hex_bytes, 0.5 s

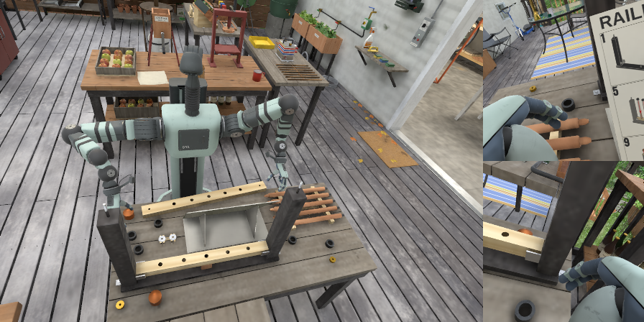R -341 984 632, 45 89 4, -11 10 -99, 70, tips 13 -2 105, 19 80 106, 6 81 105, -8 34 55. L 323 992 908, -38 87 -32, -65 0 76, 73, tips 13 3 105, 20 -83 105, 5 -83 106, -8 -34 55. Base. Camera 1814, 10 68 73, 99 -15 0

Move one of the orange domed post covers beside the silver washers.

D13AD6A6E7DD6757DF2288008008008008008008008008008008008007FB7FF7FF800800800178800800800800800800800800800800800800800800800
